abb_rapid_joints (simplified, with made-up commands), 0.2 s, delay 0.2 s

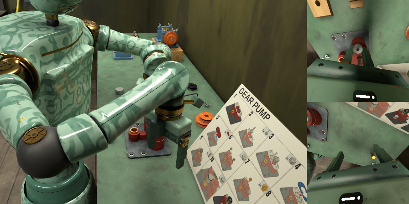R joints 98 44 -73 99 -138 132 129, 515 -227 152, 0 0 -100, 84 -55 0, 90. L joints 85 23 -73 115 132 -136 -127, 410 65 85, 0 1 -100, 100 6 0, 26. Torso joints 272. Base. Camera 587 -750 607, -18 85 -50, 97 23 4
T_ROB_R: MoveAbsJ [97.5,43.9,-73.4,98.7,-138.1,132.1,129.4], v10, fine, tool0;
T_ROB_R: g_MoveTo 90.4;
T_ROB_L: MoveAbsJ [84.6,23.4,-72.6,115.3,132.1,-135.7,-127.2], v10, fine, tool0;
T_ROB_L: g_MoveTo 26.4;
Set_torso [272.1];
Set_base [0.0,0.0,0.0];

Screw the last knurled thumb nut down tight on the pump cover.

T_ROB_L: MoveAbsJ [82.7,23.0,-70.6,115.3,133.0,-138.4,-137.2], v40, fine, tool0;
T_ROB_L: g_MoveTo 0.0;
